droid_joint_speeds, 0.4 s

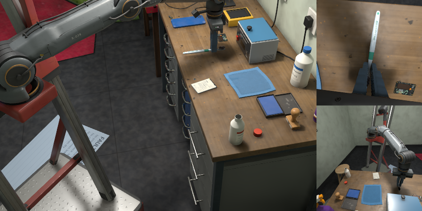R joints -69 75 34 0 70 28, 351 777 34, 2 2 -100, -65 76 1, 9. Torso joints 610. Camera 1016 -513 1058, -44 57 -69, 82 57 -5

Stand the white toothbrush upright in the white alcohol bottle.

[0.11, -0.75, 1.08, -0.10, -0.60, -0.35, 1.00, 0.000]
